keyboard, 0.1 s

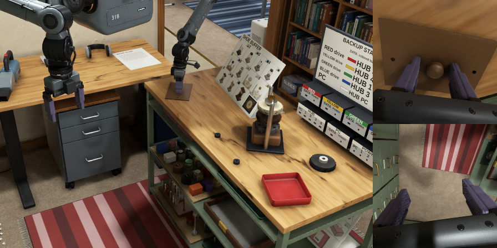R -347 705 1157, 0 100 0, 66 0 75, 94. L -1 1079 2028, 0 100 0, -12 0 -99, 52. Base. Camera 1099, 2 54 84, 100 -3 0

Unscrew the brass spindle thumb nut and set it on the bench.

L> d1 r13 s1 z3
